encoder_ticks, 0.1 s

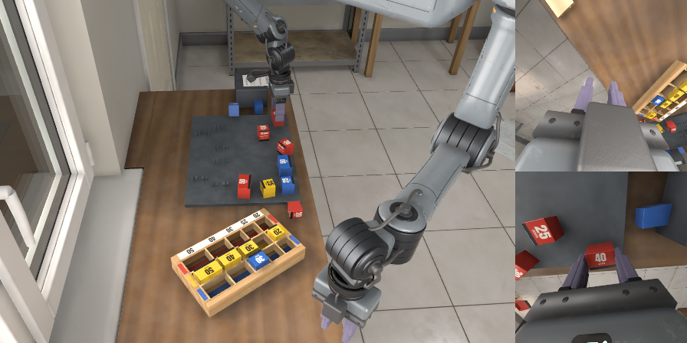R joints -8 58 -119 88 37 -30 -52, -168 -386 51, 0 0 -100, -67 -75 0, 48. L joints 5 -2 1 92 -21 -97 20, 460 213 204, 0 0 -100, 0 -100 0, 30. Torso joints 622. Base. Camera 895 374 946, -59 -46 -66, -63 78 1
1958,2711,693,3049,2475,1712,1460,48,2108,2021,2064,3090,1809,942,2274,30,622,0,0,2048

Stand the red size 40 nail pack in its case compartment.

1958,2712,693,3049,2474,1712,1460,45,2108,2022,2064,3090,1809,942,2274,30,622,0,0,2048
